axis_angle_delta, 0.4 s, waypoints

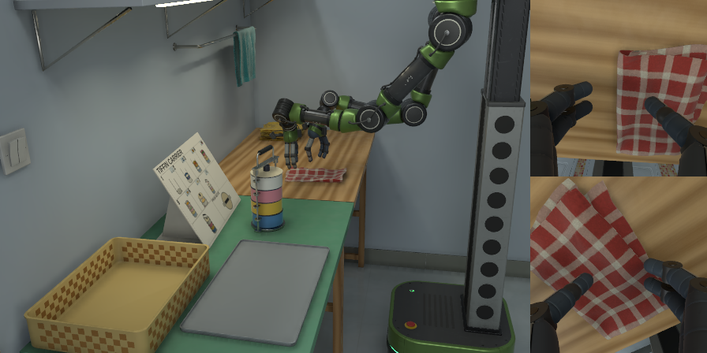R 568 -97 75, 4 -1 -100, -51 -86 -1, 55, tips 0 -37 146, 12 35 147, -12 35 147. L 636 32 89, -8 0 -100, 0 -100 0, 57, tips 0 37 146, 12 -36 147, -12 -36 147. Base. Camera 176 2124 787, 25 -91 -33, -97 -26 -4

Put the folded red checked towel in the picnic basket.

right position: -8.3 13.0 1.3; rotation: -0.03 -0.08 1.00 26.3; gripper: 5.6; thumb: 0.0 0.0 0.0; index: 0.0 0.0 0.0; middle: 0.0 0.0 0.0
left position: 0.0 0.1 -0.1; gripper: 5.7; thumb: 0.0 0.0 0.0; index: 0.0 0.0 0.0; middle: 0.0 0.0 0.0
base: 0.0 0.0 0.0
